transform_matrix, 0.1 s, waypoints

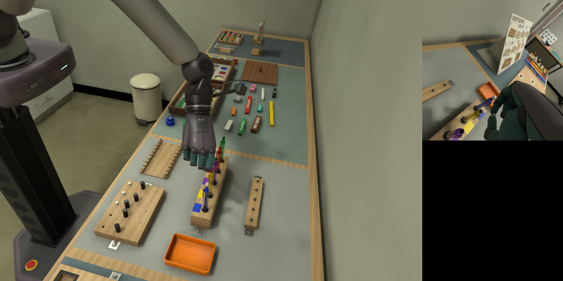R 643 -76 161, 0 0 -100, 35 -94 0, 0, tips 17 36 106, 19 55 108, 6 43 69, -10 41 61, -22 40 55. Base. Camera 752 -544 649, -16 75 -64, 97 25 5
matrix: 0.937 0.350 -0.004 0.643 0.350 -0.937 -0.004 -0.076 -0.005 0.002 -1.000 0.161; gripper: 0.000; thumb: 0.017 0.036 0.106; index: 0.019 0.055 0.108; middle: 0.006 0.043 0.069; ring: -0.010 0.041 0.061; little: -0.022 0.040 0.055
base: 0.000 0.000 0.000

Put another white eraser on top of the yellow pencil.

matrix: 0.933 0.359 0.005 0.659 0.359 -0.933 -0.003 -0.076 0.003 0.005 -1.000 0.154; thumb: 0.017 0.038 0.105; index: 0.019 0.053 0.107; ring: -0.010 0.041 0.062; little: -0.021 0.040 0.056
base: 0.000 -0.001 0.000
